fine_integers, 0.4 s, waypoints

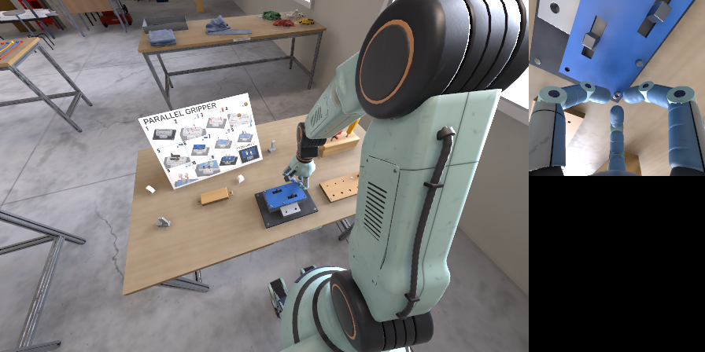R 380 -73 55, 0 1 -100, 100 0 0, 19, tips 0 -17 133, 15 9 133, -15 9 133. Base. Camera 42 186 658, 55 -19 -81, -32 -95 0
38031,-7315,5467,-22212,-22168,-134,1870,0,-1729,13279,1500,873,13286,-1501,881,13276,0,0,0

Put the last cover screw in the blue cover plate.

37282,-11675,7471,-22218,-22169,-138,1864,0,-1730,13281,1513,879,13280,-1514,887,13270,-6,16,0
